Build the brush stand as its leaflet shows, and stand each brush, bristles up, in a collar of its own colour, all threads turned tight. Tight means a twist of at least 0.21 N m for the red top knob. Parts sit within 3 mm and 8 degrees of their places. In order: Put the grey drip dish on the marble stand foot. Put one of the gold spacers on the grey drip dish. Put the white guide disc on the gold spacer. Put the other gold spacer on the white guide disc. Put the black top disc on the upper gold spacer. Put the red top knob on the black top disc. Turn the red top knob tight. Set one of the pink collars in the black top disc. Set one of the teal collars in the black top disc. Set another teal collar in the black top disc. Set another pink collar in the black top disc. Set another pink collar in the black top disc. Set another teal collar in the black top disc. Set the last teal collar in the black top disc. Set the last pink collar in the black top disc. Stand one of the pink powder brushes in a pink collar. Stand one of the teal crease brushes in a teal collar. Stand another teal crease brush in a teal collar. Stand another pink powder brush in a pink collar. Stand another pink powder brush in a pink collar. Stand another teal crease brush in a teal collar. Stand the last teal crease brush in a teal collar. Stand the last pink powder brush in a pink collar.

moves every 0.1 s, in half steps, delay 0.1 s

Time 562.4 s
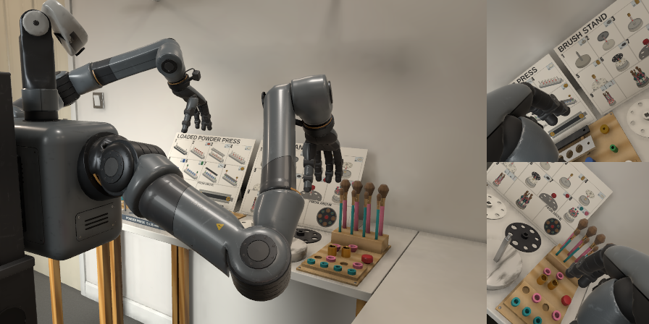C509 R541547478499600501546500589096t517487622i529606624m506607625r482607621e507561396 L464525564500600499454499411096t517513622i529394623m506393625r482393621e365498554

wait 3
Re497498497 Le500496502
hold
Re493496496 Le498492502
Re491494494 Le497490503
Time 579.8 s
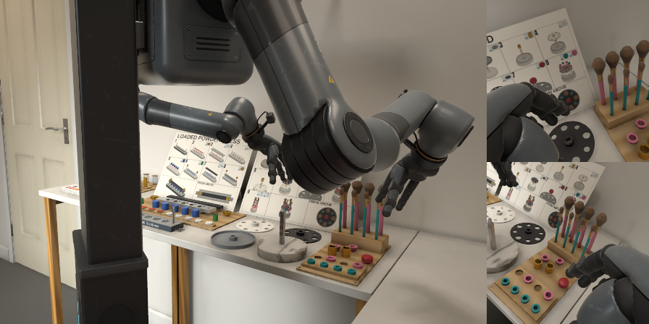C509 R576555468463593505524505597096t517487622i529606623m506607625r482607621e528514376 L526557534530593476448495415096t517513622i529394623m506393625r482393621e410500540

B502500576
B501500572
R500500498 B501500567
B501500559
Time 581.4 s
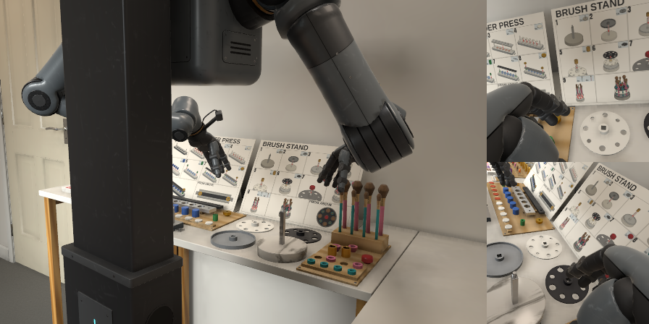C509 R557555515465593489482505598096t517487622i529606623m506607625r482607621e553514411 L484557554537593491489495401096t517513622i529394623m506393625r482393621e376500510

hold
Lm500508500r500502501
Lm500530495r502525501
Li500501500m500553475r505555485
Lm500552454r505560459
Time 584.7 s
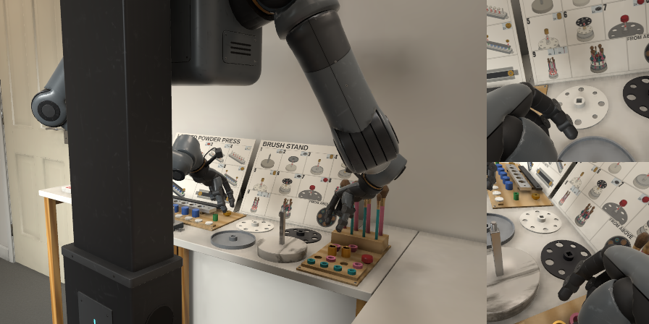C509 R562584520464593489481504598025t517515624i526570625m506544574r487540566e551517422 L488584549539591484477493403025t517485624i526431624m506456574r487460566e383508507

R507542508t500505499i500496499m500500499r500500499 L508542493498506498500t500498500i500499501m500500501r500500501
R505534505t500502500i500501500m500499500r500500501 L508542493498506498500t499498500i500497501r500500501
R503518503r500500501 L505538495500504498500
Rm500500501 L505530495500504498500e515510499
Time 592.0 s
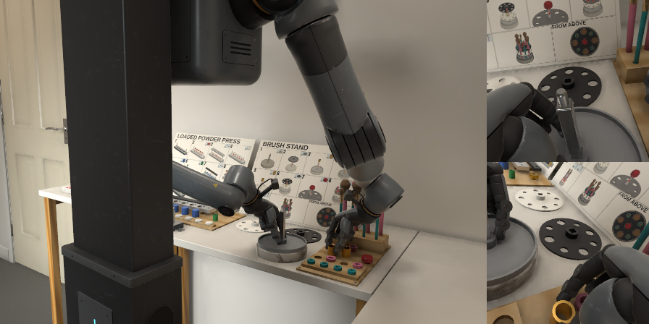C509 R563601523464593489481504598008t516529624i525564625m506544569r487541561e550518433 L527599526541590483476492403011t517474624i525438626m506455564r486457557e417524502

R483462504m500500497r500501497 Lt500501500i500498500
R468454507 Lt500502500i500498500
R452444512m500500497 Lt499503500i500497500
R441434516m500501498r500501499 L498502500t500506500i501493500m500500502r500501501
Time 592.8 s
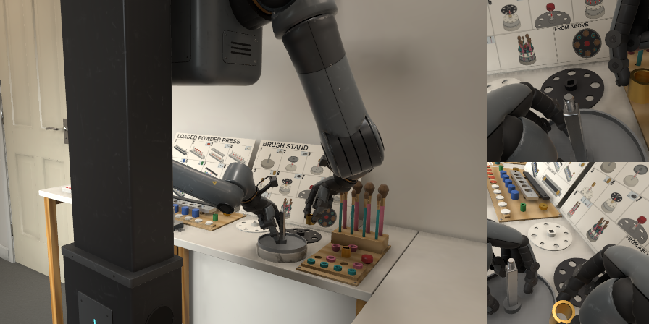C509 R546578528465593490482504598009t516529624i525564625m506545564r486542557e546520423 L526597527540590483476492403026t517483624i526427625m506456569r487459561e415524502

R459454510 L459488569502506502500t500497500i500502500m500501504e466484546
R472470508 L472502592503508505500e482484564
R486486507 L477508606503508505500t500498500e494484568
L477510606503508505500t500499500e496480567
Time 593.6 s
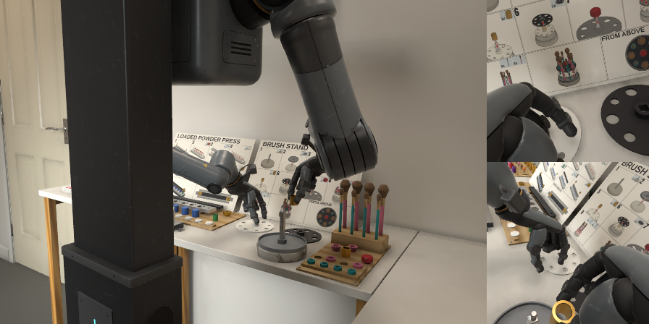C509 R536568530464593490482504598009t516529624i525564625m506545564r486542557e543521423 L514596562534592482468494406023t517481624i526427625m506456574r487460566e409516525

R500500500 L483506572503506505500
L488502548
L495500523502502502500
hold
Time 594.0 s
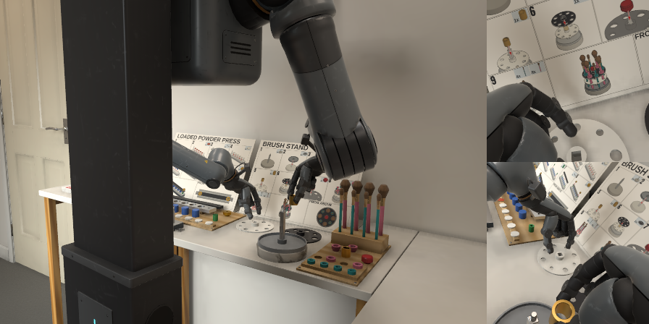C509 R536568530464593490482504598009t517529624i525564625m506545563r486543557e543521422 L509598581530594483463495407023t517481624i526427625m506456574r487460566e411512534

L500500498500500500500
hold
R498500500
R484500497
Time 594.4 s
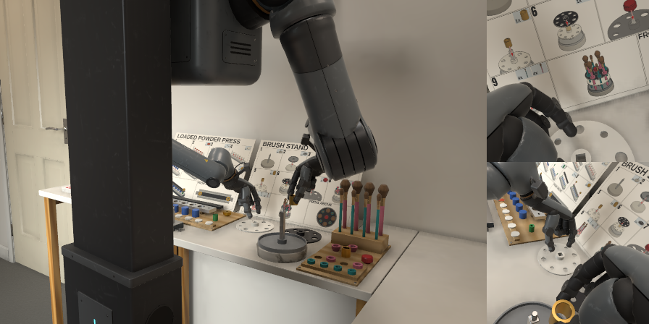C509 R535567530464593490482504598009t517529624i525564625m506545563r486543557e543521423 L509598581530594483462495408023t517481624i526427625m506456574r487460566e411512534

R469502491 L500502500
R465508490502500500500 L502510500
R469516491t502510497 L503520503
R482522496 L503524503500500498500
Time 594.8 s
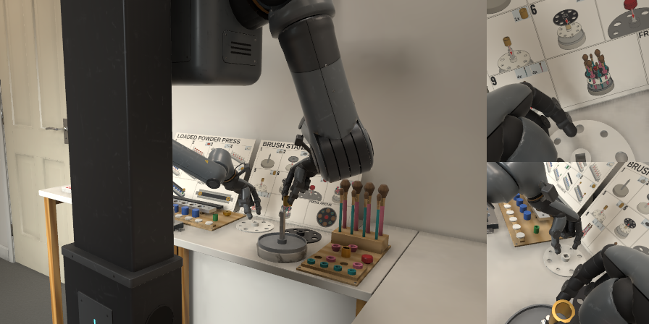C509 R530568529464593490482503598009t517529624i525564625m506545563r486543557e541521421 L509599582530594483462495408023t517481624i526427625m506456574r487460566e412512534

R494528499 L503526503t500497500i500502500e517508496
R500528500 L502526500t500495500i500504500
R500532500 L502520500t500495500
R500546500500500498500 L500510498t500495500i500504500
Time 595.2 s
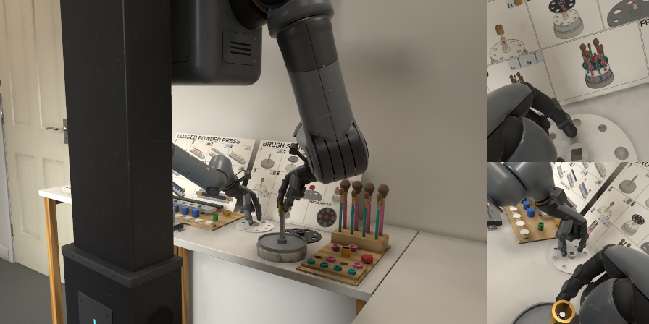C509 R528573528464593491482503598009t517529623i525564625m506545563r486543557e539522420 L510604582530594483462495408021t517480624i526428625m506456574r487460566e416514533

R500560500 Lt500495500i500504500
R500564500e487504514 Lt500495500i500504500
R500558500 L500502502t500495500i500499500
R500544500 Lt500495500
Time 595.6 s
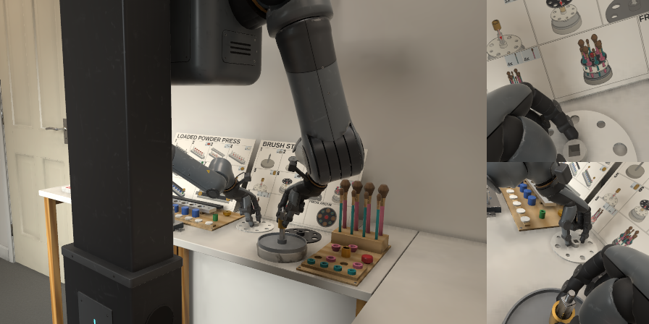C509 R528586528465593490481503598009t517529623i525564625m506545563r486543557e537522423 L510606582531594483462495408012t517473624i525433625m506456574r487460566e417515532

R500528500 Lt500494500
R500514500 Lt499494499
Lt499494499
Lt500498499
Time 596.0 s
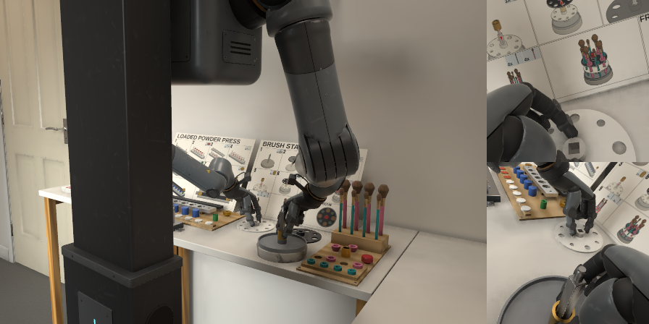C509 R528592529465593491482503598009t517529623i525564625m506545563r486543557e536523425 L510606582531594483462495408009t517469624i526430625m506456574r487460566e417514532

Lt501495499i500505499
Rt501508498i499492497 L500500500t501492498i499510498m500500497r500500497
Rt501503499i500497499 L500488498t501490497i499512497
R500504500t500499500i500501500 L499474494t501492498i499509498m500500497r500500497
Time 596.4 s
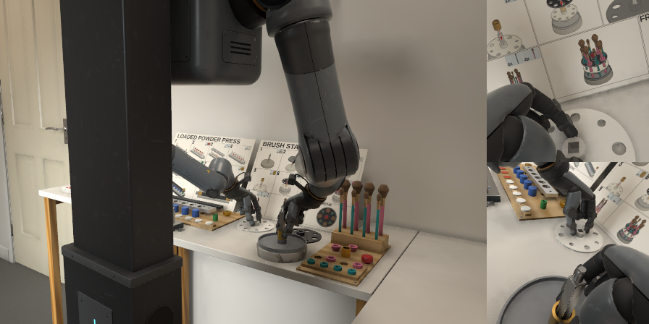C509 R528592529465593491482503598009t517528623i525563625m506545563r486543557e536523425 L510606582530594483462495408007t517467624i526430625m506456574r487460566e417514532

Rt500499500i500502500 L499464475500498500500t502495499i500505499m500500497r500500497
R500502498t500498500i500502500 L498456453500496500500t502496499i500504499m500500497r500500497
Rt500498500i500502500 L498448432500496500500t502495499m500500497r500500497
R502496498t500495500i500506500m500500502r500499501 L499442420500496500500t502494498i499506498m500500497r500499498e454496474
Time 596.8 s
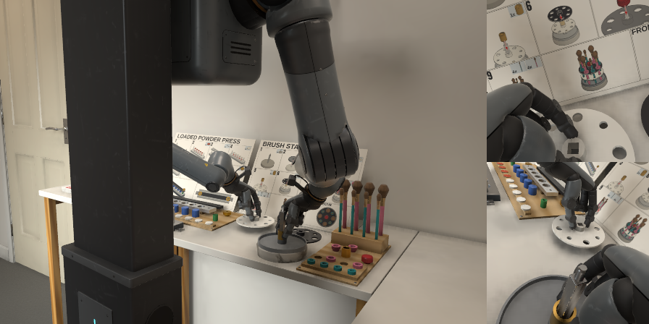C509 R528593529465593490482503598012t517526623i525566625m506545563r486543557e536523425 L510598577531594483464495407007t516467624i526431625m506456570r487460562e410513531

R506484501m500500506r500499505 L500442416500494500500t502493498i499508498m500500497r500499498e459498473
R513472505m500500507 L498442414500494500500t502492497m500500497r500499498e464500468
R535472510500502500500t500498500m500500506r500499505 L498444414500496500500t502491497i499509498r500499498
R559476511500506500500t500498500i500502500m500500505r500499505 L500444416498496500500t502490497i499510498m500499498r500499498
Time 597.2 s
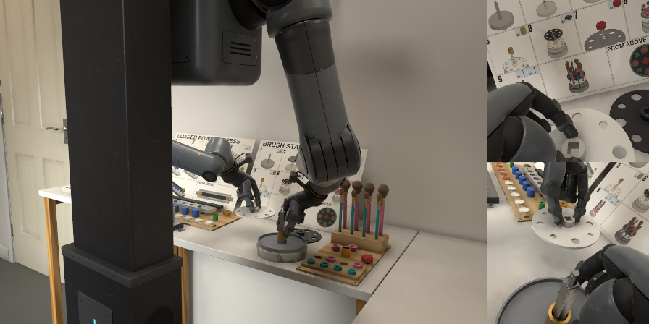C509 R529590529465593491482503598019t517522623i526571625m506545568r487542560e537523424 L509585559531594485468496405007t516467623i526431624m506456566r487459559e401513524

R579494494500516502500m500499505r500499504 L499446420498496500500
R591512475500528502500i500501500r500499503 L499452426500496502500t503491498r500499499
R597518466500532500500r500499502 L500462441500496502500e492504478
R599518466500532500500 L500474461
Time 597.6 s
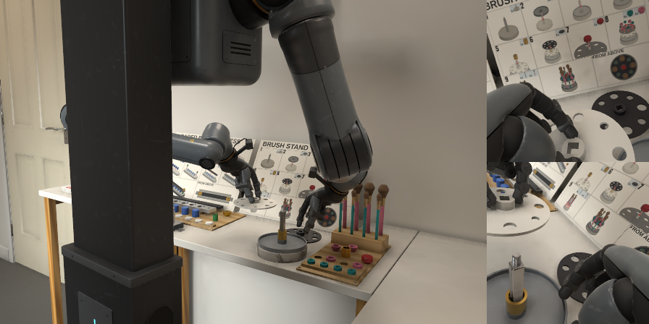C509 R545588528463593495494503600021t517520623i526573625m506544574r487541565e542521423 L508574542532594486471495404007t516467623i525431625m506455564r486458557e396514516

R593518469498532500500 L500488482
R586518471498530500500
R566514479500522500500
R544510485500516500500
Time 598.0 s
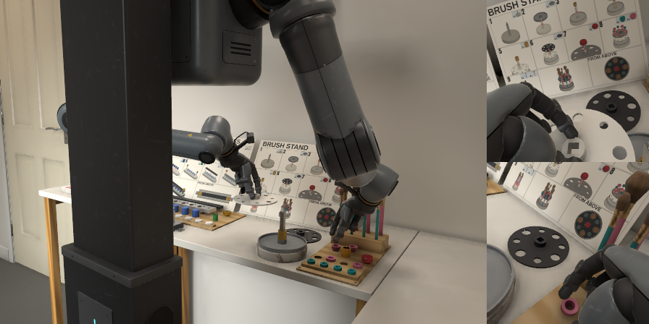C509 R566592521462593503517504598021t517520623i526573625m506544575r487540567e544520419 L508570536531594486472495404007t517467623i525432625m506455564r486457557e396514514

R522504492
hold
hold
hold
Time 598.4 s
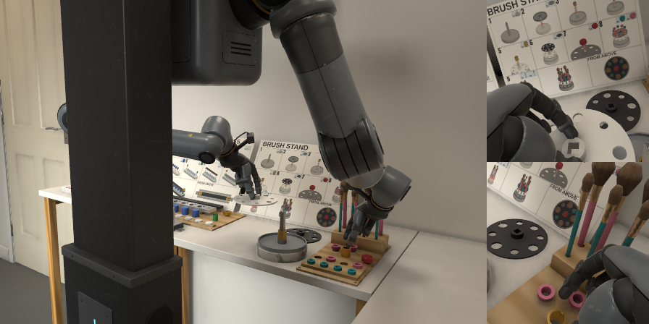C509 R572594519462592506524504597021t517520623i526573625m506544575r487540567e544520418 L508570536531594486472495404007t517467623i525432625m506455564r486457557e396514514

hold
L514500491500496500500
L533500480500492498500
L554500469500490498500
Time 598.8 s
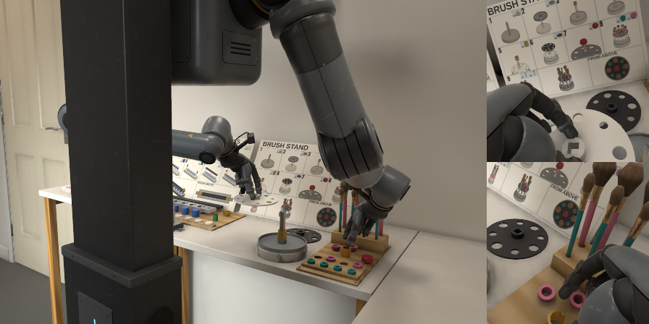C509 R572594520462592506524504597021t517520623i526573625m506544575r487540567e544520418 L509570536532594486473495404007t517467623i525432625m506455564r486457557e397515513

L568500459500488500500e573534477
L568500459500486500500e574528477
L559504466500488500500t503492498i499508498m500500499e566522477
L536516477500492500500t503493498i499507498e542512485
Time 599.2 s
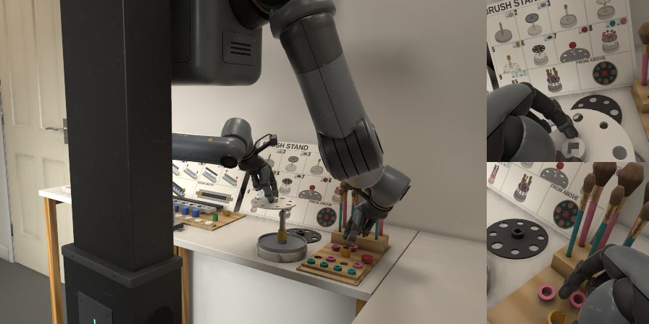C509 R572594519462592506524504597021t517520623i526573625m506544575r487540567e544520418 L521570529533594489480495402007t517467623i525432625m506455564r486457557e411522508

L512524492t502496499i499504499m500500501
R498500500 L500518498m500500502r500501502
Lm500500503
Lr500501502
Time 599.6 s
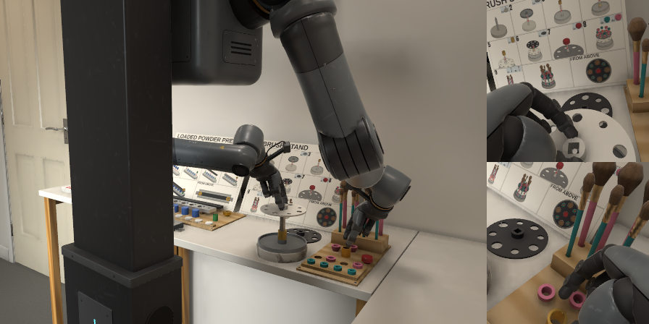C509 R572594519462592506524504597021t517520623i526573625m506544575r487540567e544520418 L527574525533594490485495401008t517468623i526431625m506455564r486457557e417523506

Lm500501502r500501502
L500500500
R501510504 L500506500500504500500
R501520506 L500516502500508500500
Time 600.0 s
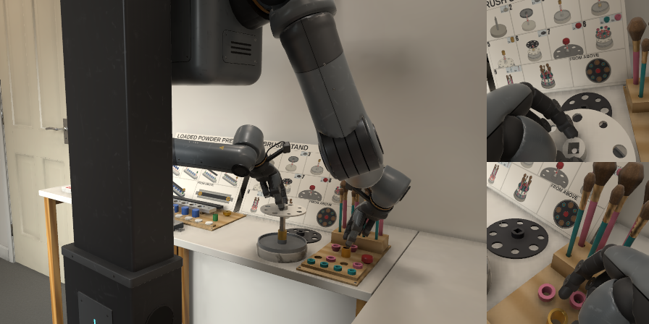C509 R572594519462592506524504597021t517520623i526573625m506544575r487540567e544520418 L527574525534594490485495401008t517468623i526431625m506456567r487459560e417523506

R498524508500500498500 L500528502
R501524506t500502500i500497500 L498538502
R502524502t500505500i500495500 L500544500500500498500
R502520500 L500548500
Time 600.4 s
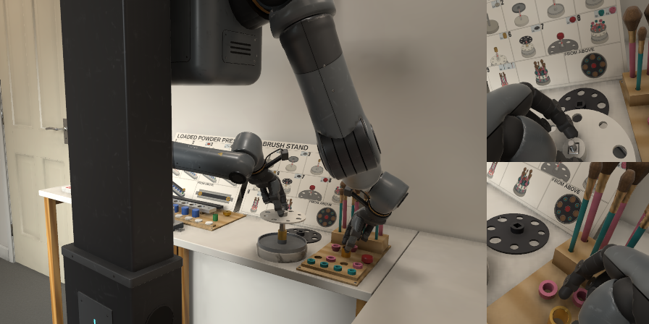C509 R572598521463593506524504597021t517520623i526573625m506544575r487540567e544520422 L527578525533594489482495402008t517468623i526431625m506456567r487459560e416523506

R500510500t500504500i500495500 L500540500
Rt500503500i500495500 L500526500
Rt500503500i500495500 L500512500
Rt500504500i500495500 L500504500
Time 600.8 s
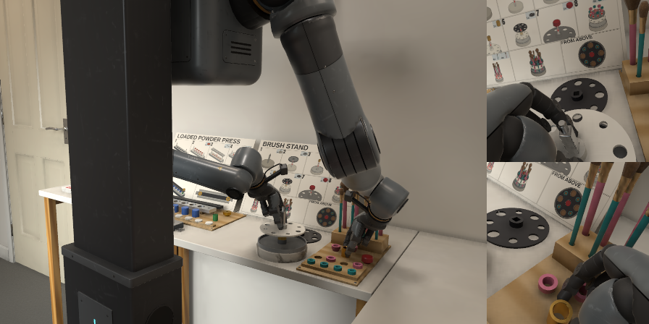C509 R572601521463593506524504597013t517526623i525566625m506544575r487540567e545520423 L527588525534594489482495402008t517468624i526431625m506456567r487459560e418524506

Rt500501500i500498500 L500502500
Rt501504499i500495498m500500499r500500499
Rt501508498i499491497m500500497r500500497 Lt501494499i499506499r500499499
Rt501510498i499490497 Lt501493498i499507498m500499499
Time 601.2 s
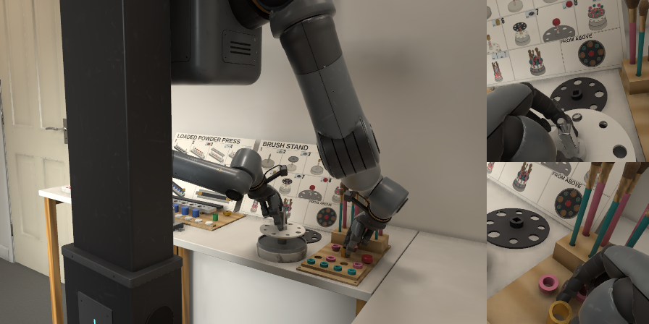C509 R572601521463593506524504597011t517526624i525564625m506544575r487540567e544520423 L527588524534593489482495402008t517468623i526431625m506456567r487459560e418524506

Rt501511497i499490497m500500497r500500497 Lt502492498i499508498m500499498r500499498
Rm500500497r500500497 Lt502491498i499509498m500500497r500499498
Rm500500497r500500497 Lt501494499i499505499m500500498
Rt503510498m500500497r500500497 L500504500t500498500i500502500m500500501r500500501
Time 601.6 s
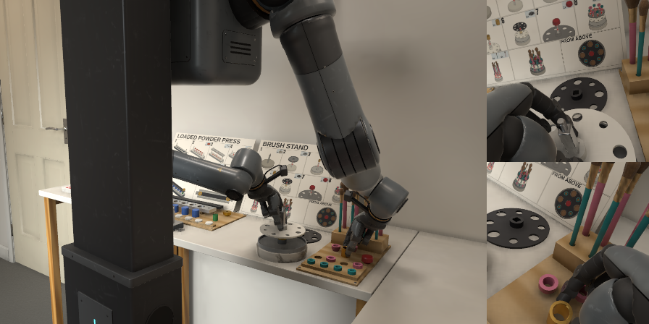C509 R572601521463593506524504597009t516528623i525563625m506544571r487540563e544520423 L527588524534593489482495402008t517468623i525432624m506455565r487458558e418524506

Lt500501500i500499500
Rm500500497r500501497 Lt500502500i500499500
Lt500503500i500498500
R498486502 Lt500503500i500498500
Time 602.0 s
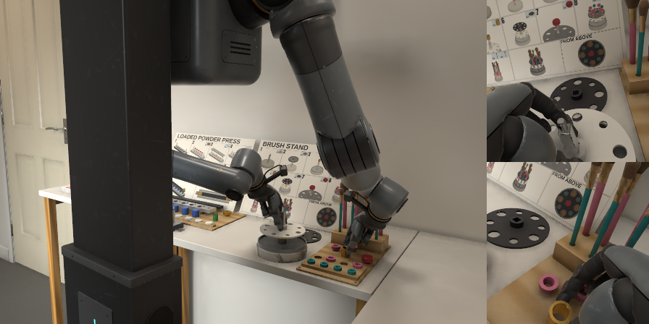C509 R572601521463593506524504597009t516528623i525563625m506544568r487540560e544520423 L527588524534593489482495402009t517468624i526430625m506455566r487458559e418524506

R491470502m500500497r500501498 L500502502t500508500i501495500m500500502r500501501e500500508
R473460502 L496492501t500512500i501493500m500501505r500502504
R452452506 L491478504t499513500i501493500m500500506r500502506
R432442510 L478468516t499507500i500498500m500500505
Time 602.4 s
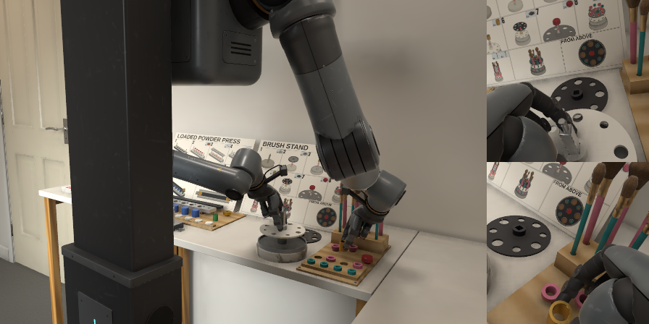C509 R569596521463593506524504597009t516528623i525563625m506544564r487542557e543521420 L527588525534594489482495402018t518475624i526426625m506456568r487459560e417524507

R422436512 L465472531502502502500t500502500i500502500m500500504r500500504
R415432514 L474482554501504504500t500499500i500504500
R417434515e450508487 L493490578503504507500i500504500e502490547
R421436514 L507494591504506509500
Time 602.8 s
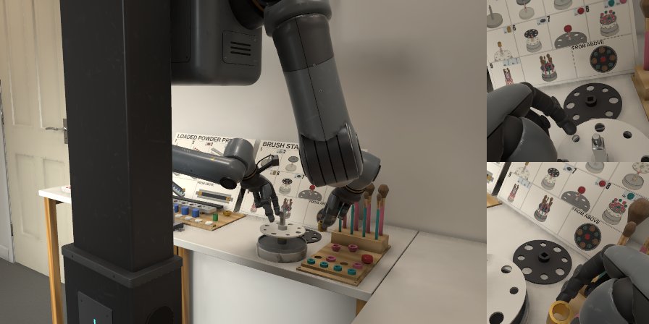C509 R553582523464593506525503597009t516528623i525563625m506544563r487542556e534522414 L522583532532594489480496402025t517482623i526425625m506456574r487460566e412522510

R430442514 L512496595504508511500
R445454511500500502500 L514498595506508511500
R462470506 L513496593506506511500
R481486502 L510496588504506509500e528484551
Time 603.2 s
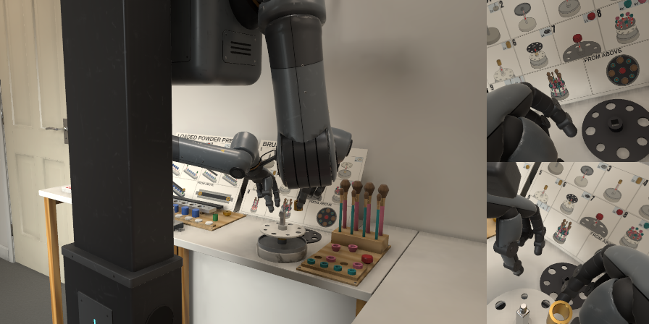C509 R538569526463593506525503597009t516528623i525563625m506544563r487542556e525523412 L524582552524597491475497403023t517481623i526427625m506456574r487459566e417520521

L511498582504506509500e526482549
R500500500 L507500563503504507500e521488533
L506498540501502504500e514492519
L503498517
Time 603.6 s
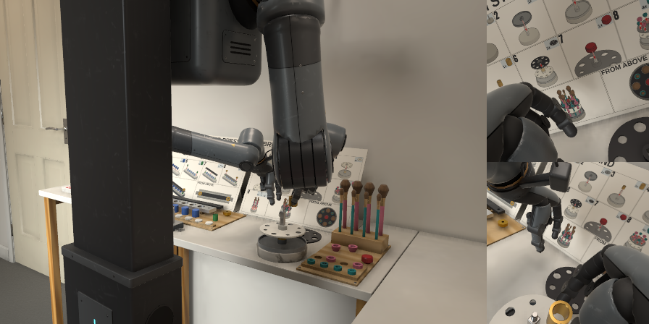C509 R536567527463593506525503597009t516528623i525563625m506544563r487542556e524524412 L526582569518598493471498404023t517481623i526427625m506456574r487459566e423516531

L501498504502500500500
L498500498
hold
R498500502
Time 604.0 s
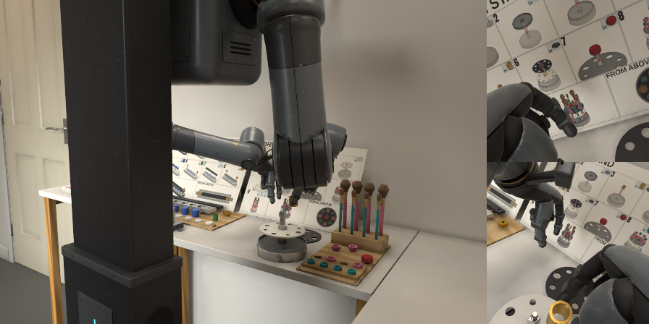C509 R536567526463593506525503597009t516528623i525563625m506544563r487542556e524524413 L526582572517598493471498404023t517481623i526427625m506456574r487459566e424516532

R487502505498500500500
R474502507
R468508507498500500500
R470516508496500499500e499502504
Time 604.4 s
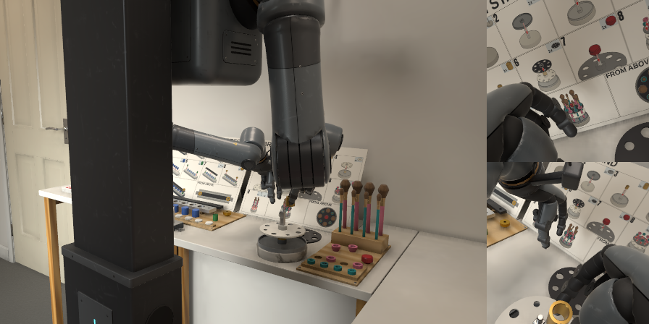C509 R533567527463593506525504597009t516528623i525563625m506544563r487542556e523524413 L526582572517598493471498404023t517481623i526427625m506456574r487459566e424516532

R483522504498500500500e515500499
R498524502e519498496
R502524500e511498498
R500524500e502500500
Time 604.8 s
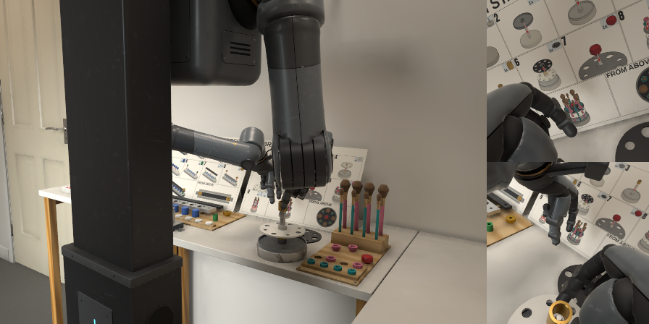C509 R529572528463593504525506597009t516528623i525563625m506544563r487542556e524524414 L526582572517598493471498404023t517481623i526427625m506456574r487459566e424516532

R498532500
R500538500
R500534500t504510498m500501500r500501500
R500524500
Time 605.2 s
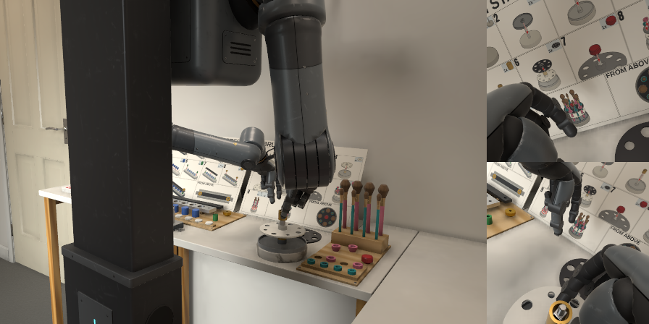C509 R529579529463593504525506597009t516527623i525563625m506544563r487542556e525524414 L526582572517598493471498404023t517481623i526427625m506456574r487459566e424516532

R500514500
hold
hold
hold
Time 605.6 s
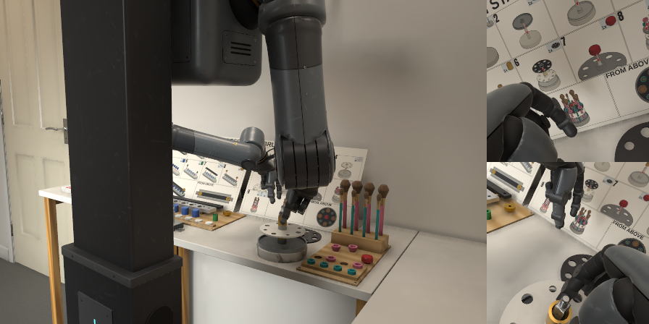C509 R529582529463593504525505597010t518527623i525562625m506545563r486543556e525524415 L526582572517598493471498404023t517481623i526427625m506456574r487459566e424516532

Rt501508498i499493498
R500504500t501503499i500498499
Rt500499500i500501500
Rt500499500i500502500
Rt500498500i500502500
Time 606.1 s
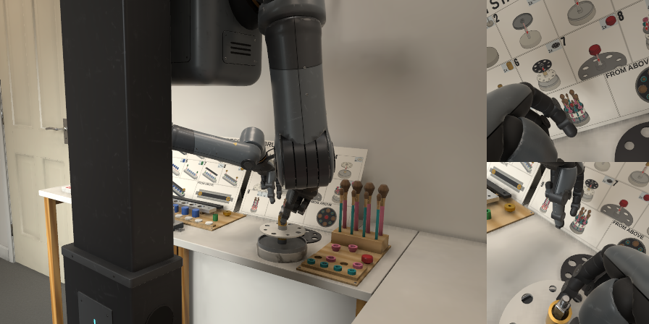C509 R529582529463593504525505597011t518526623i525563624m506545563r486543556e525524415 L526582572517598493471498404023t517481623i526427625m506456574r487459566e424516532

R500500500t500498500i500502500
R502488498t500495500i500506500m500500502r500499502 L500500500
R509476498i501506500m500499506r500499505 L502502498
R527472498t500498500m500498507r500497506 L512508492
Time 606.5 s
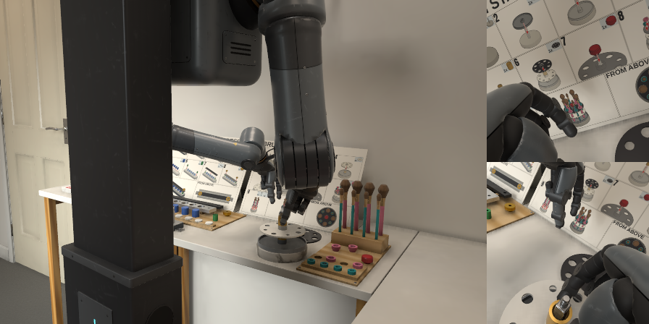C509 R529582529463593504525505597016t517523623i525566625m506545564r486543557e525524415 L526582572517598493471498404023t517481623i526427625m506456574r487459566e424516532

R546474494m500499507r500498506 L524518485
R565486483501498496500i500501500m500500506r500499505 L540534474
R574502471499496494500r500500504 L554546467
R578510461499496494500 L561550462
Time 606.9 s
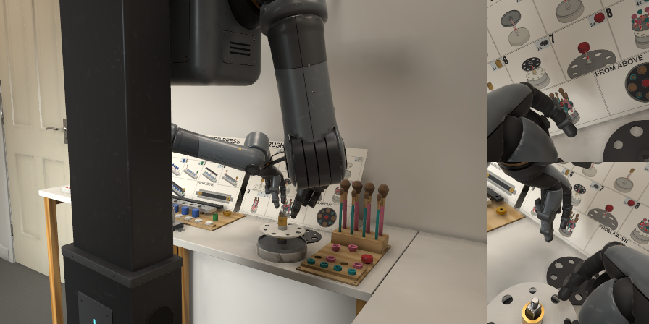C509 R538577527464593504524505597019t517521623i526571625m506543572r487540564e530523413 L531586568517598493471498404023t517481623i526427625m506456574r487459567e429518530

R578512460500496492500t499500500 L559548462e569502482
R572514460502496492500 L546536469
R563512464501496494500 L529522482
R547510473499498496500 L514512491
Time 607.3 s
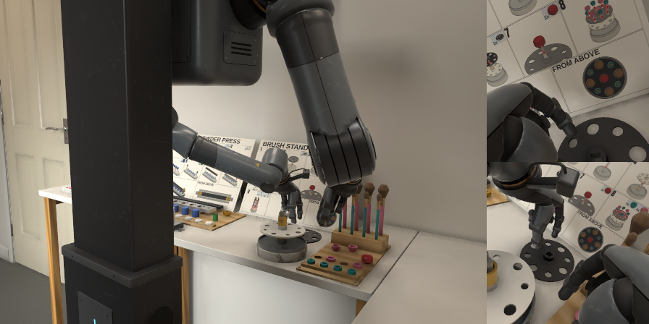C509 R555580518469595503522503598020t517521623i526571625m506543574r487540566e539519407 L543596560516598494471498404023t517481623i526427625m506456574r487459567e443518525

R530506484499498496500
R516502493 L498500500
R505500497
hold
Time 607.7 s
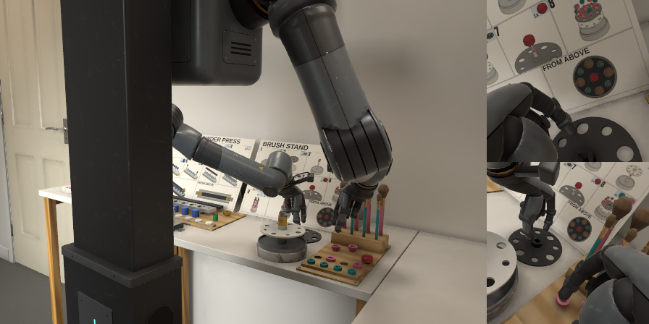C509 R563581514472596503520503598020t517521623i526571625m506543574r487540566e543517405 L545597559517598493471498404023t517481623i526427625m506456574r487459567e446518524

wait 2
Rt500496501i500505502
Rt500486502i501516503
Rt500475501i502526501
Rt501472497i503527497
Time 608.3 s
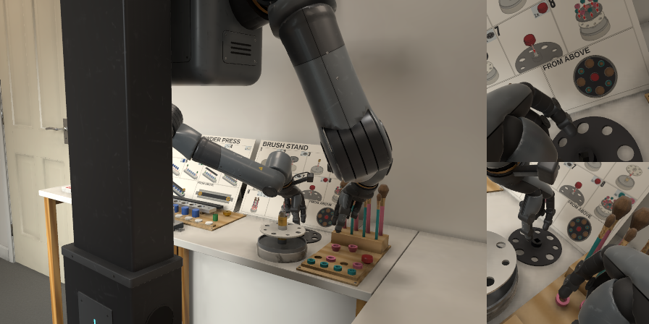C509 R563581514472596502520503598028t516516625i526578627m506543574r487540566e543517405 L545597559517598493471498404023t517481623i526427625m506456574r487459567e446518524

Rt501479496i502518496
hold
hold
hold
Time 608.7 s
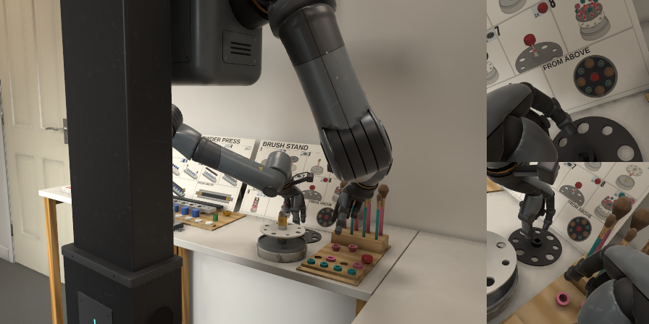C509 R563581514472596502520503598066t517490622i529602625m506543574r487540566e542517405 L545597559517598493471498404023t517481623i526427625m506456574r487459567e446518524

hold
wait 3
L502510502
L503520507
L503524505
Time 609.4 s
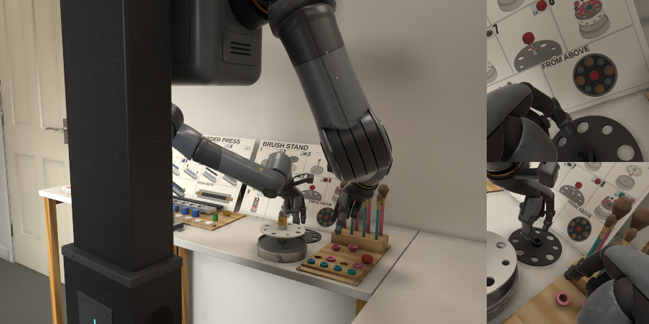C509 R563581514472596502520503598069t517487621i529602625m506543574r487540566e542517405 L545598559516598493471498404023t517481623i526427625m506456574r487459567e446518524

L503526505t500498500i500502500
L502524502t500496500i500504500
R500500500 L500518500t500496500
L500510498t500496500i500504500
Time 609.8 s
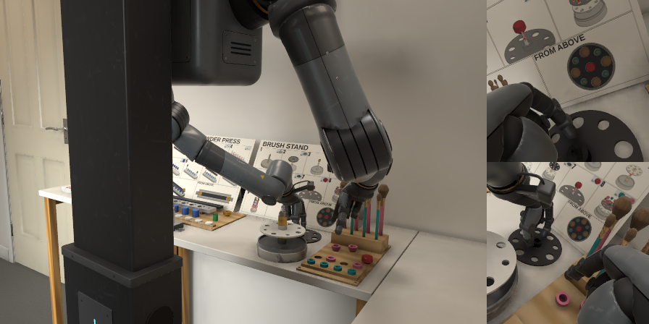C509 R563581514472596502520503598070t517487621i529603625m506543574r487540566e542517405 L546604560516598493471498404019t517479624i526430625m506456574r487459567e450518523

L500504500t500496500i500504500
Lt500496500i500504500
Lt500496500i500504500
Lt500496500i500504500
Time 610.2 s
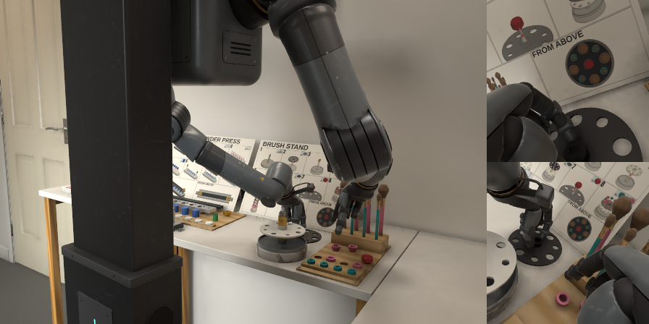C509 R563581514472596502520503598070t517487621i529603625m506543574r487540566e543517405 L546605560517598493471499404013t517474624i525434625m506456574r487459567e451518523

Lt500499500i500501500
Lt500496499i499504499m500500499r500500499
Lt501492498i500508497m500500497r500500497
Lt501490498i499510497
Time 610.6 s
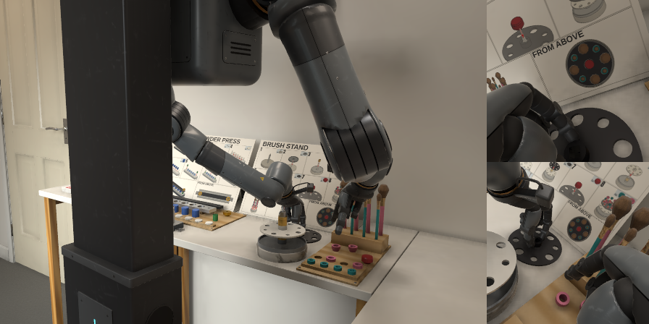C509 R563581514472596502520503598070t517487621i529603625m506543574r487540566e543517405 L546605560517598493471499404011t517474624i525435625m506456574r487459566e451518523

Lt501490498i499510497m500500497r500500497
Lm500500497r500500497
Lm500500497
Lm500500497r500500497
